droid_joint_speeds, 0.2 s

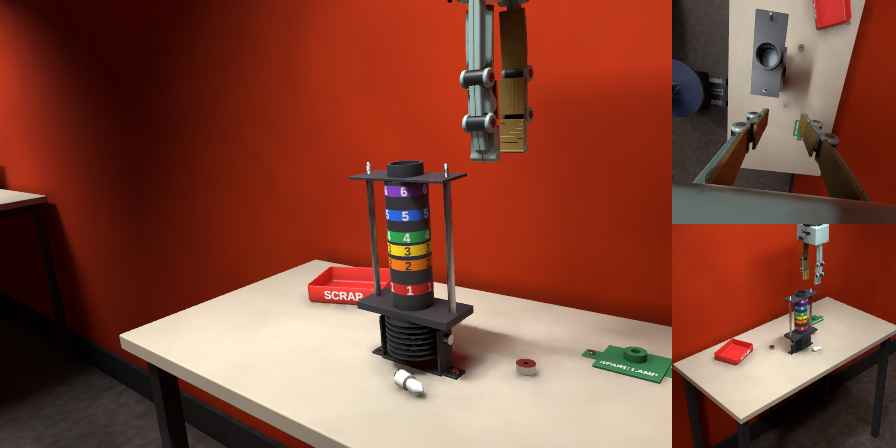R joints -7 44 80 0 55 -83, 928 106 312, 1 0 -100, 100 -1 1, 62. Torso joints 153. Camera 296 -209 378, 71 67 -22, 67 -73 -9

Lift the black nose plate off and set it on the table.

[-0.13, -0.10, 0.04, 0.00, 0.05, 0.13, 0.65, 0.000]
